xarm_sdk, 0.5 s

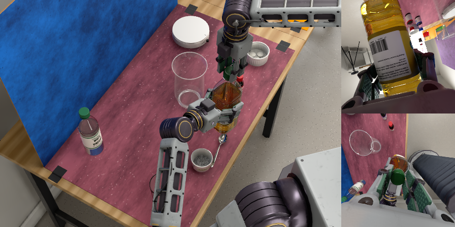R 496 183 397, 1 0 -100, -88 -47 -2, 34. L 498 182 234, 47 -82 -34, 87 49 1, 75. Camera -356 546 1527, 55 -12 -83, -25 -97 -3
right.set_servo_cartesian([496.3, 182.6, 397.2, -179.1, -0.2, -62.0])
right.set_gripper_position(260)
left.set_servo_cartesian([498.5, 181.6, 233.7, 178.0, 70.4, 117.7])
left.set_gripper_position(571)

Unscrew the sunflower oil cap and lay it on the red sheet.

right.set_servo_cartesian([494.9, 182.4, 397.2, -179.9, -0.5, -10.5])
right.set_gripper_position(1)
left.set_servo_cartesian([498.7, 181.8, 235.2, 178.8, 70.4, 118.3])
left.set_gripper_position(539)
